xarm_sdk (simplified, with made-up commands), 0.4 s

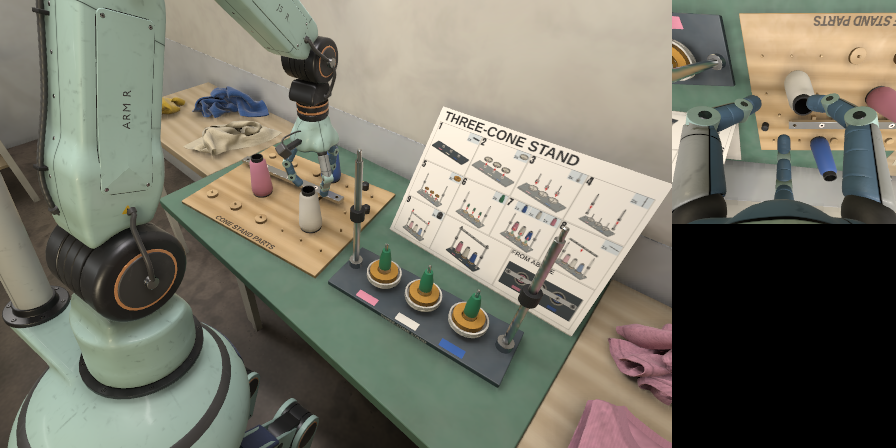R 371 -9 935, -1 -1 -100, 54 84 -1, 59, tips 0 -37 146, 33 19 147, -33 19 147. Base. Camera -157 -409 1397, 62 42 -66, 55 -84 -1
arm.set_servo_cartesian([370.8, -8.9, 934.8, -179.5, -0.2, 147.3])
arm.set_gripper_position(355)
arm.move_thumb(0.0, -37.5, 146.3)
arm.move_index(32.9, 18.8, 146.5)
arm.move_middle(-32.7, 18.7, 146.6)
base.move(0.0, 0.0, 0.0)

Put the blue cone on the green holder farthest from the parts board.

arm.set_servo_cartesian([462.7, 37.8, 938.4, -180.3, -0.1, 146.5])
arm.set_gripper_position(357)
arm.move_thumb(0.0, -37.9, 146.1)
arm.move_index(33.1, 18.9, 146.5)
arm.move_middle(-33.0, 18.8, 146.6)
base.move(-0.1, -0.1, 0.0)
